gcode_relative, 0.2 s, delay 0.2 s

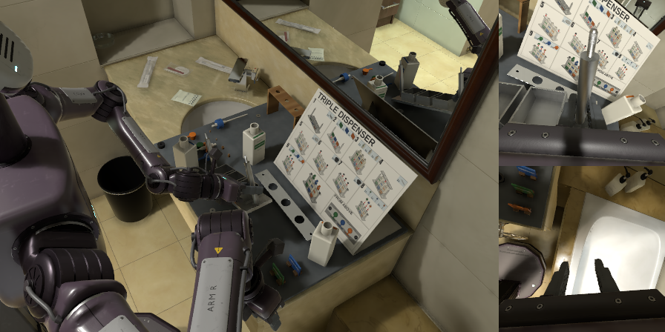R 361 -324 253, 24 -20 -95, 31 -91 27, 40. L 548 23 179, 88 -12 -46, 9 -90 43, 16. Base. Camera 147 -609 1080, 35 58 -73, 86 -50 1

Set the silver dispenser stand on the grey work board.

T2 G91 G1 X0.2 Y-3.0 Z-3.7 A1.1 B0.3 C-0.1 S0.0
